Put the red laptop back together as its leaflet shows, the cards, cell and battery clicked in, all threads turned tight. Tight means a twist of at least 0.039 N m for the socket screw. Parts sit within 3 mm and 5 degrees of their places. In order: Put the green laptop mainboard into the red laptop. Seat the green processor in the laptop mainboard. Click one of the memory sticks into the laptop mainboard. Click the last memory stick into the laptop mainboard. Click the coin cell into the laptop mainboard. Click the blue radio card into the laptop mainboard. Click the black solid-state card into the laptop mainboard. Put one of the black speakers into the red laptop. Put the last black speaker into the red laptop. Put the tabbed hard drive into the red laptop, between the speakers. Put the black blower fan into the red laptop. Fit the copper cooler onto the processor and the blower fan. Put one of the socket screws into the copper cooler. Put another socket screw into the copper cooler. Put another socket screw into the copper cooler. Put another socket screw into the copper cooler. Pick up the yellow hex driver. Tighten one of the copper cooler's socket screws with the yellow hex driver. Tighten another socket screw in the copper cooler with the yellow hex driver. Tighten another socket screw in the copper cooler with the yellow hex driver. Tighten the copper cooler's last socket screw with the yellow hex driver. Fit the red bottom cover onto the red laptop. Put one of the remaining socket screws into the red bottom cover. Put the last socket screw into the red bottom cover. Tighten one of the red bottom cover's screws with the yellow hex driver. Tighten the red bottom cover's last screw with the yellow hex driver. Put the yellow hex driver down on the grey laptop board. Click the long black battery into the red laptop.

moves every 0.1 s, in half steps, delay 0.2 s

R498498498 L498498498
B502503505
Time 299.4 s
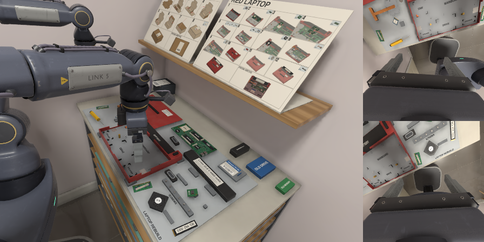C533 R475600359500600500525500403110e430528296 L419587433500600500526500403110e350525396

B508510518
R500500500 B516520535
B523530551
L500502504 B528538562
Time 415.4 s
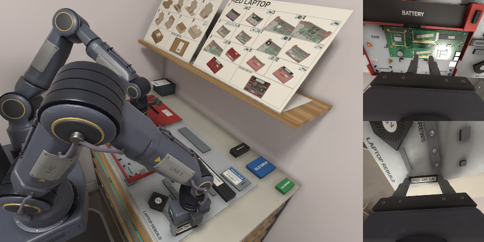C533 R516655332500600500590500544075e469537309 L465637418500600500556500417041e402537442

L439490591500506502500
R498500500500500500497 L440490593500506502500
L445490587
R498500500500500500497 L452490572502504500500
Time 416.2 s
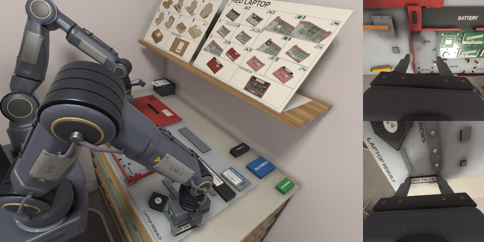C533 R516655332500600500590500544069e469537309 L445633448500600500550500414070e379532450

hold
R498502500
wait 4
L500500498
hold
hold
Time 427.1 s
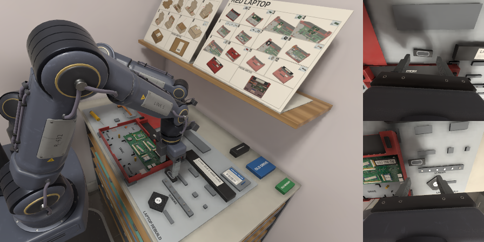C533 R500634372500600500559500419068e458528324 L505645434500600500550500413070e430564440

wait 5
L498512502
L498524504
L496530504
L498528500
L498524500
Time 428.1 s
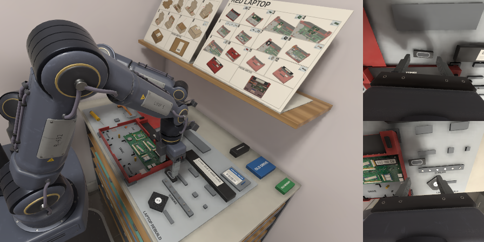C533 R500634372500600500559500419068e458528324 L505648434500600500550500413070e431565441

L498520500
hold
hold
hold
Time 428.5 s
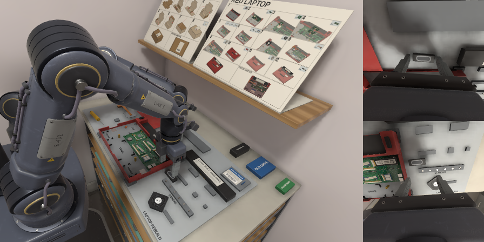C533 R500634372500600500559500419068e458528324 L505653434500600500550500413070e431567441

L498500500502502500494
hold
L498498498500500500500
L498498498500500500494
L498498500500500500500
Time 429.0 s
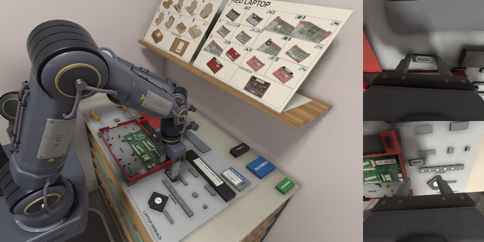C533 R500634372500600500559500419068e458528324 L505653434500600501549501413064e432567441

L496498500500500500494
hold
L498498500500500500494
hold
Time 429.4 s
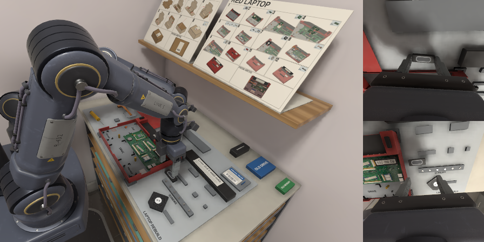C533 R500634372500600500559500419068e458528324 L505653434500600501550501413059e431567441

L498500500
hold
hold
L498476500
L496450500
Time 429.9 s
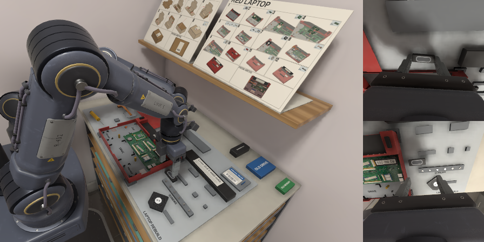C533 R500634372500600500559500419068e458528324 L505653434500600501550501413059e432567441

L488426499e478468506
L472420498500498500500
L442444499
L411476497500496500500
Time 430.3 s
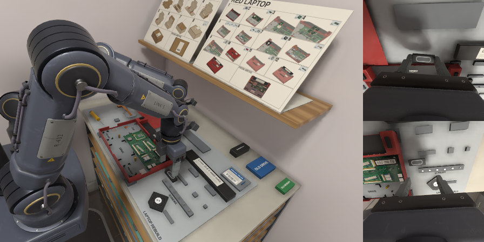C533 R500634372500600500559500419068e458528324 L504643434500600501550501413059e429563441

L392494499
L384498500498496500500
L383498498498496500500
L383500498500496502500
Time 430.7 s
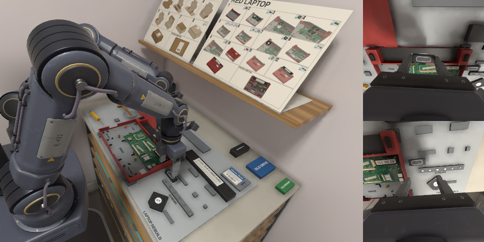C533 R500634372500600500559500419068e458528324 L483638434500600501552500415059e412546446

L385500498500496502500
L385500498500496502500
L385498498500496500500
L387498495500496500500
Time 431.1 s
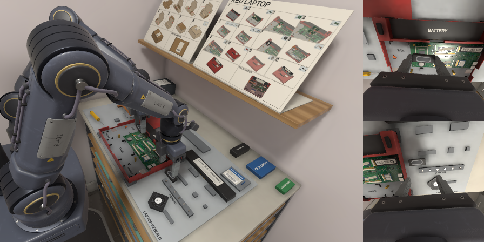C533 R500634372500600500559500419068e458528324 L459638433500600501555500416059e395536447

L387498495498496500500
L393504497498496502500
L411522497500496502500
L438540499e482502505
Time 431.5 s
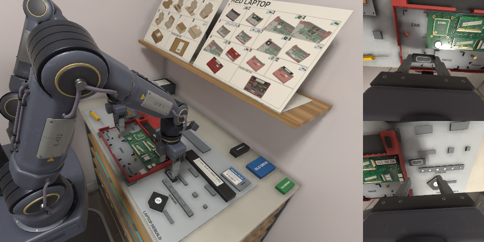C533 R500634372500600500559500419068e458528324 L436638432501600500557500418059e377529445

L468542499e509510513
L488534499e519510510
L496518498e516504505
L498506498
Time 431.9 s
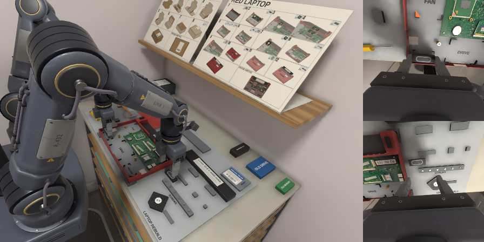C533 R500634372500600500559500419068e458529324 L428646432500600500558500418059e376530446

hold
hold
hold
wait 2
L500498500
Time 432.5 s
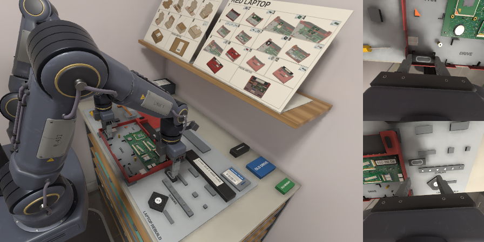C533 R500634372500600500559500419068e458528324 L428647432500600500558500418059e377530447

hold
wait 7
L498498498479498514500
L498498496462498525500
L500502498468498521500
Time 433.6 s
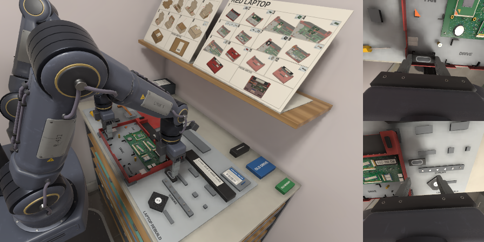C533 R500634372500600500559500419068e458528324 L428647432499600500558500418059e378531448

L498508498
L496506500498500502500
L494502502
L496502504504500504500
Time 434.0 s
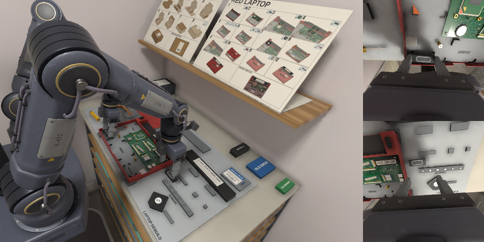C533 R500634372500600500559500419068e458528324 L428648432488598482559492420059e381535454

L498502502510500505500
L502502502510500505500
L502502502508500501500
L502502500511500491500
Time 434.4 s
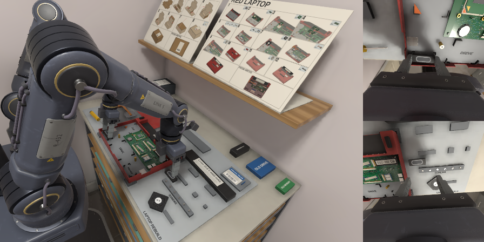C533 R500634372500600500559500419068e458528324 L427648432485598486559497419059e383535452

L500502500516500481500
L500504498518500476500
L498506498514500479500
L498504498
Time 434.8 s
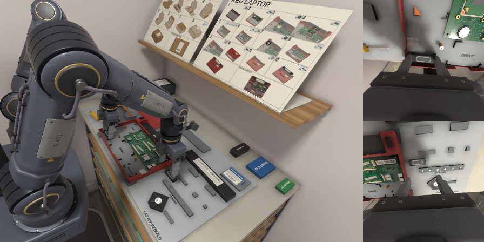C533 R499633372500600500559500419068e458528324 L428649432493600495559500419059e381532448

L498502498502500496500
hold
hold
L498500500500500500490
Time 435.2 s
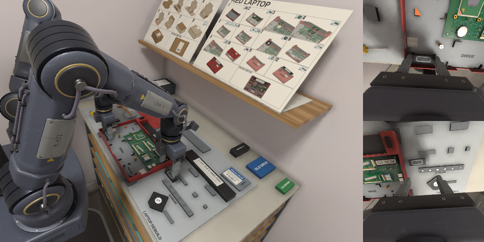C533 R500634372500600500559500419068e458528324 L428650432500600500559500419059e380531447

L498498500500500500510
L498498500500500500507
hold
hold
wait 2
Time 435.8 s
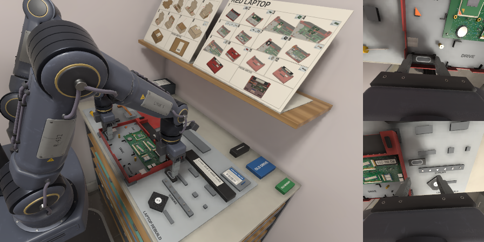C533 R500634372500600500559500419068e458528324 L428650432500600500559500419069e380531447

hold
hold
R503514510 L498478498
R508528523 L498458502500498500460
R513540535 L496446518500486500460
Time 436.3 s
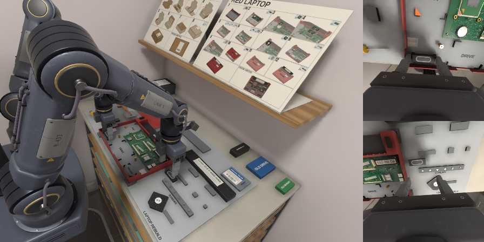C533 R500634373500600500559500419068e459529325 L428648432500600500559500419066e379530446

R513542539 L489450541500470500470
R508538529 L483464566500454500500
R503526516 L479482580500442500500
R500512504 L477490586500436500500
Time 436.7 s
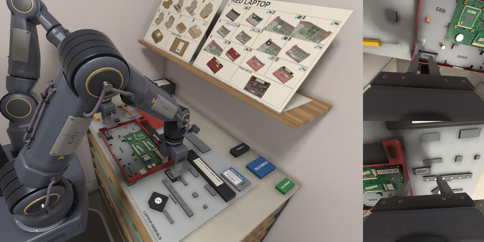C533 R502643380500600500559500419068e465533334 L426638440500600500574500433026e368527444

L475490588500434500500
L476490592500434500500
L477490590502434500500
L477492590502434500500
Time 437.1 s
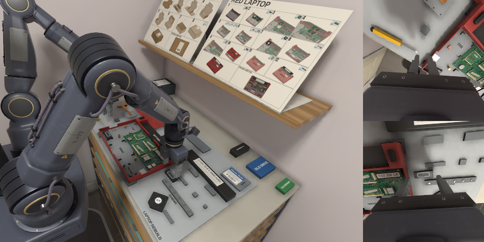C533 R503645381500600500559500419068e466534335 L421636459500600499596500474022e363527444

L477492588500436500500
L475490590500434500500
L477490590502434500500
L479492580502442502500
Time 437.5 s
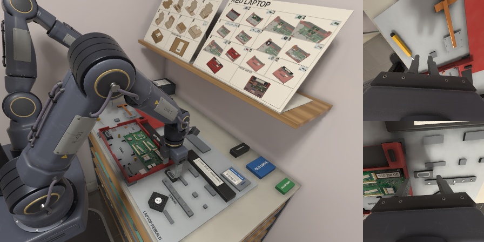C533 R503645381500600500559500419068e466534335 L416635478500600499598500521022e363528446

L482492570500450502500
L488494549500464500500
L493496531502478500500
L495498512502488500500
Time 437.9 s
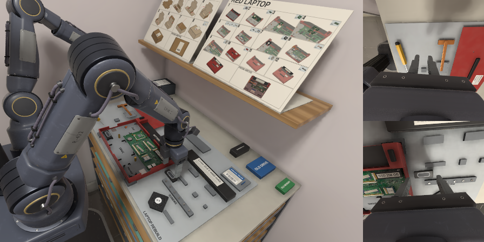C533 R503645381500600500559500419068e466534335 L413633492500600500584500554022e365530449

hold
hold
hold
hold
R500500498 L500498498
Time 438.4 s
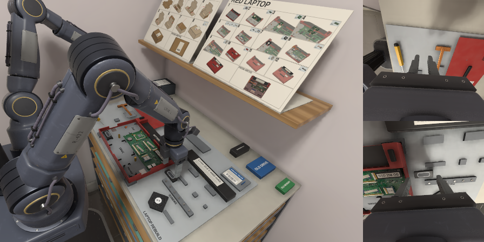C533 R503645381500600500559500419068e466533335 L412633494500600500581500559022e365530450

hold
L500498498
R500498498
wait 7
R500512498500498502500
R500524500
R500532500e521516508
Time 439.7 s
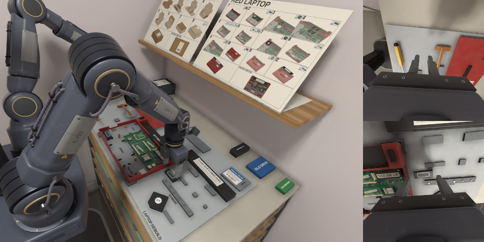C533 R503646381500600500559500419068e467534335 L412633494500600500581500559022e365530450

R498530498
R498526498
R500518498
R500510498
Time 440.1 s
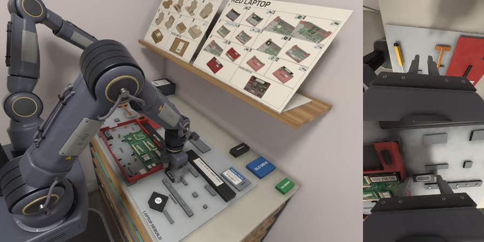C533 R503652381499600500559500419068e470537337 L412633494500600500581500559022e365530450

hold
hold
R500498498502500500494
hold
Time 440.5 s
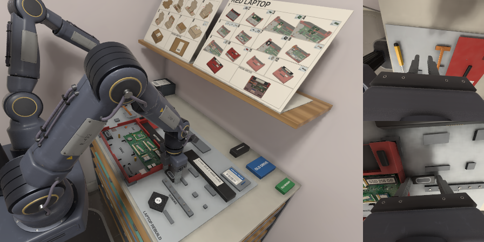C533 R503653381499600500559500419068e471537338 L412633494500600500581500559022e365530450

hold
hold
R498500500500500500494
hold
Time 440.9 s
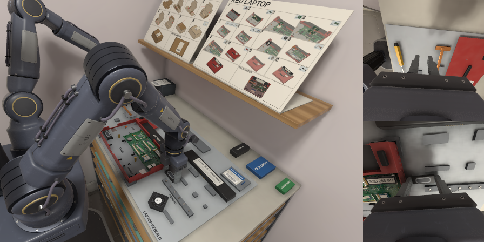C533 R503653381499600501559501419062e471537337 L412633494500600500581500559022e365530450

R498500498500500500494
hold
R498500498500500500494
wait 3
R500478498
R498454498
R492430501
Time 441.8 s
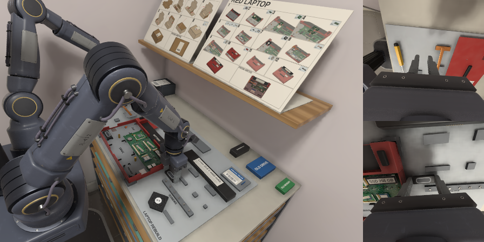C533 R503653381499600500559501419059e470537337 L412633494500600500581500559022e365530450

R478422500
R446444503
R416474503
R396494505
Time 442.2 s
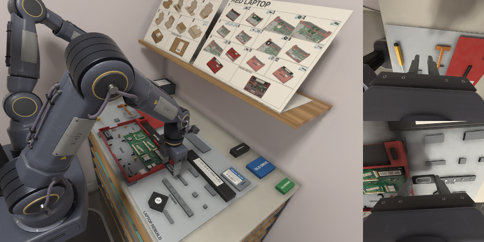C533 R500639381500600501559501419059e462531330 L412633494500600500581500559022e365530450

R390498505
R394500503500500500500
R400504502
R418522503
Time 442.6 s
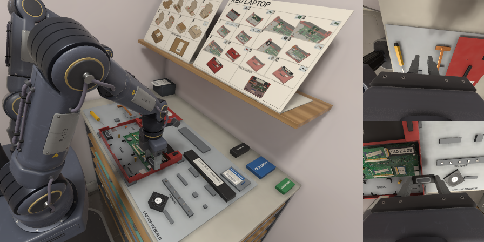C533 R479638382500600500559500419059e454527328 L412633494500600500581500559022e365530450

R442540503
R470544501
R488534499500502500500
R498518498
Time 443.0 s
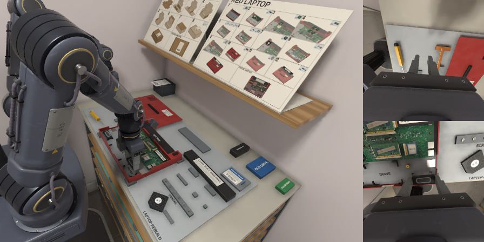C533 R464644383500600500559500419059e453527332 L412633494500600500581500559022e365530450

R498506498500500500500
hold
R500498498
hold
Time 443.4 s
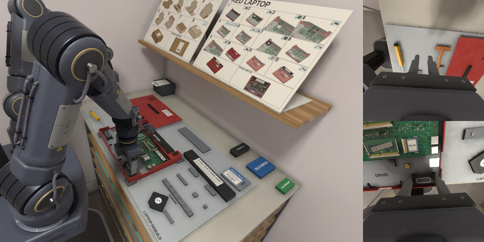C533 R463647383500600500559500419059e454527334 L412633494500600500581500559022e365530450

hold
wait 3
R498498498492500523500
R496498498488500543500
R498502500491502537500
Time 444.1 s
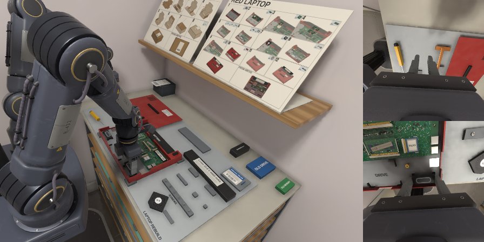C533 R463647382495600498559501419059e456528335 L412633494500600500581500559022e365530450

R500508498
R500506496
R501502494
R502500496496498496500
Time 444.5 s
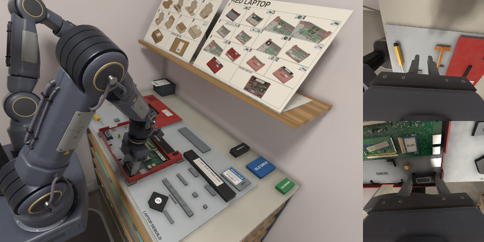C533 R463648382479598494557507418059e462531336 L412633494500600500581500559022e365530450

R502502498491498493500
R502502502491498493500
R502500502496500494500
R500502500505500486500
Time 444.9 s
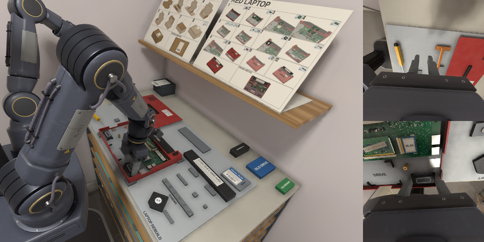C533 R464648382482598489558502419059e462531339 L412633494500600500581500559022e365530450

R500502500514500477500
R498504500518500474500
R498506500514500481500
R498506500509500489500
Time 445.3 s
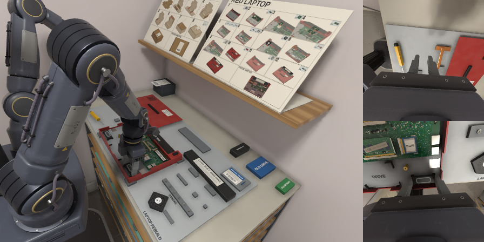C533 R463649382495600496558500419059e457529337 L412633494500600500581500559022e365530450

R498502498
hold
hold
R498500498498500500490
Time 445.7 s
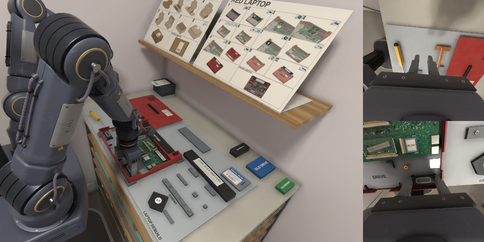C533 R463650382500600500558500419059e455528337 L412633494500600500581500559022e365530450

R498498498498500500510
R498498498500500500507
hold
hold
R500500498
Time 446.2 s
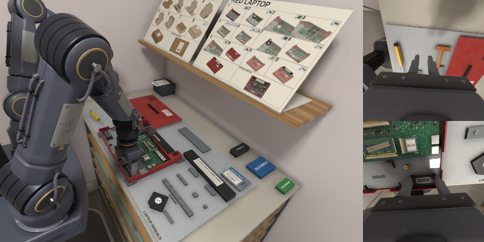C533 R463650382500600500558500419061e455528337 L412633494500600500581500559022e365530450

R500500498
hold
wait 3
R500476498
R504454498500500500460
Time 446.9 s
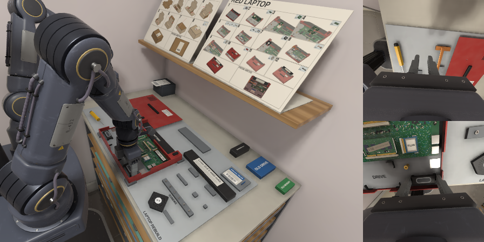C533 R463650383500600500558500419066e455528337 L412633494500600500581500559022e365530450

R528446498500500500460
R558456493500500500460
R586474493
R602492491500498500460
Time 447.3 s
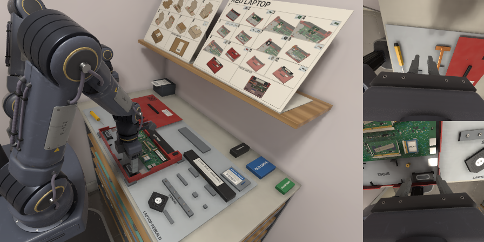C533 R467641382500600500558500419059e453526329 L412633494500600500581500559022e365530450

R612500491
R612500491
R610498491
R612498491500498498500
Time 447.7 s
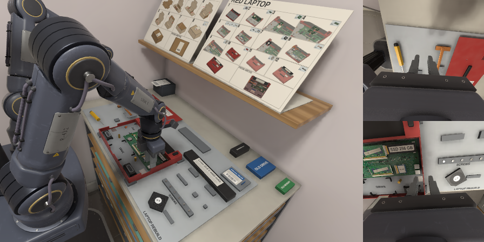C533 R489639381499600500559501419017e460530330 L412633494500600500581500559022e365530450

R610498491
R612500491
R610500491
R614498490
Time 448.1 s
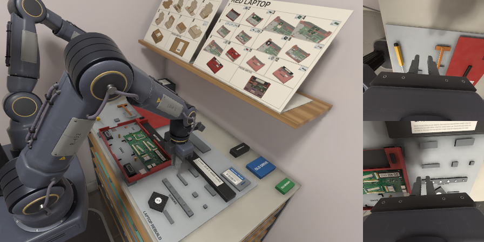C533 R509639380500600500560500420011e467534333 L412633494500600500581500559022e365530450

R614498490
R610498491500498498500
R604500491
R598502494
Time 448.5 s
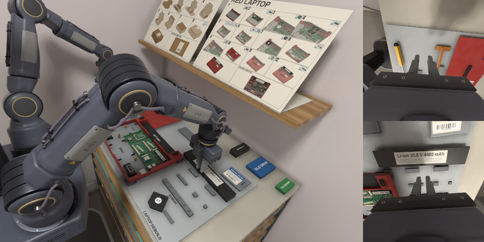C533 R536639378499600500560500420011e481546338 L412633494500600500581500559022e365530449

R594508494
R592514492
R588516493
R582516493
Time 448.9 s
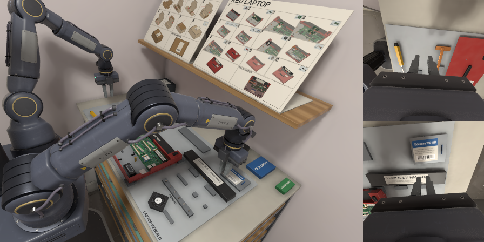C533 R556641377500600500561500420011e491561343 L412633494500600500581500559022e365530449

R562512495500498498500
R542510496
R520502498
hold
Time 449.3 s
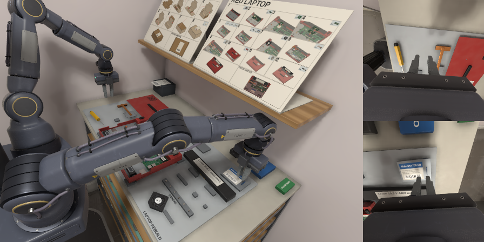C533 R571644376499600500561500421011e499580348 L412633494500600500581500559022e365530449

hold
hold
hold
hold
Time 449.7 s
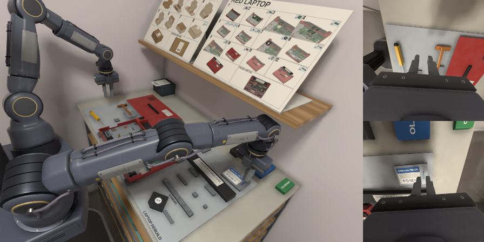C533 R573645376500600500561500421011e499582349 L412633494500600500581500559022e365530449

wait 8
R496510498502500500500
R496522498
R496526498
R498526498
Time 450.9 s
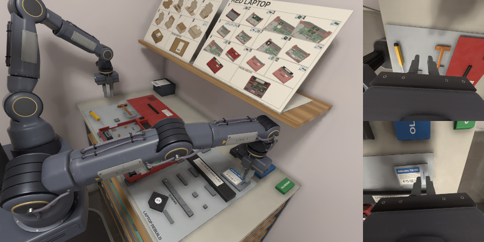C533 R573647376500600500561500421011e499582348 L412633494500600500581500559022e365530449

R498522498
R498518498
hold
hold
